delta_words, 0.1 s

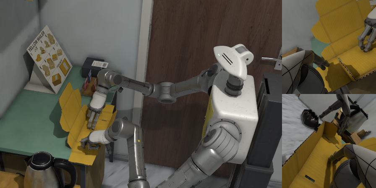R -125 1332 1596, -16 99 1, -26 -4 -96, 104, tips 9 -10 133, 25 112 135, 7 113 135, -11 43 71. L -97 1305 1366, -2 98 20, 98 5 -17, 104, tips 9 10 133, 26 -112 135, 7 -112 136, -11 -44 72. Base. Camera 1347, 5 58 81, 100 -8 0

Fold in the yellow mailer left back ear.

R right 1 down 11 tipaway 1 tipright 1 close 12t501505502i501501499m501496501r500500500 L left 42 down 6 near 15 tipaway 0t500500500i500500500m500501499r500500500 B500500500
